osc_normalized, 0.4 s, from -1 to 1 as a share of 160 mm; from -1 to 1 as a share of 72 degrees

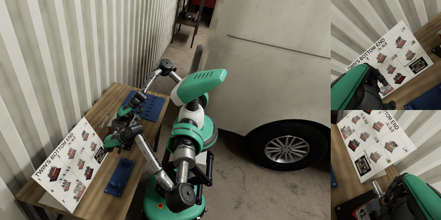R 448 44 183, 1 -2 -100, 83 56 -1, 8, tips 18 31 106, 18 63 108, 6 43 73, -10 40 63, -21 38 57. L 381 339 282, 0 1 -100, -100 1 0, 22, tips 15 -21 124, 15 -72 125, 6 -43 74, -10 -40 66, -21 -39 60. Base. Camera 96 935 1112, 9 -77 -63, -96 -23 14

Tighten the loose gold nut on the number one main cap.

[0.008, 0.008, -0.003, -0.001, 0.001, 0.531, 0.85, 0.000, 0.000, 0.000, 0.000, 0.000, 0.000, 0.000, 0.000, 0.000, 0.000, -0.006, 0.012, -0.004, 0.007, 0.007, 0.000, 0.000, 0.000, 0.000, 0.000, 0.000, 0.54, 0.000, 0.000, 0.000, 0.000, 0.000, 0.000, 0.000, 0.000, 0.000, 0.000, 0.000, 0.000, 0.000, 0.000, 0.000, 0.000, 0.000, 0.000]
